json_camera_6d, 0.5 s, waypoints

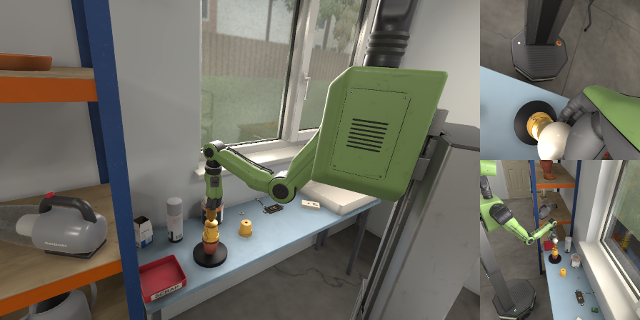R -112 159 985, -27 55 79, 19 83 -52, 52, tips 15 12 124, 21 79 126, 4 79 126, -12 73 121. Base. Camera 812, 7 -93 -36
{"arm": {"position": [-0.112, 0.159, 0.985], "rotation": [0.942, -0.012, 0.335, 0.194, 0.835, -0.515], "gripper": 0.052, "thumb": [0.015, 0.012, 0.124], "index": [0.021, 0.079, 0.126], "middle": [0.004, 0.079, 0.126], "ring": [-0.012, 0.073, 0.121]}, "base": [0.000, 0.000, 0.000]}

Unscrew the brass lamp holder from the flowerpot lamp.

{"arm": {"position": [-0.112, 0.162, 0.988], "rotation": [0.616, -0.214, 0.758, 0.576, 0.779, -0.248], "gripper": 0.037, "thumb": [0.015, 0.025, 0.123], "index": [0.020, 0.072, 0.125], "middle": [0.004, 0.076, 0.125], "ring": [-0.012, 0.074, 0.121]}, "base": [0.000, 0.000, 0.000]}
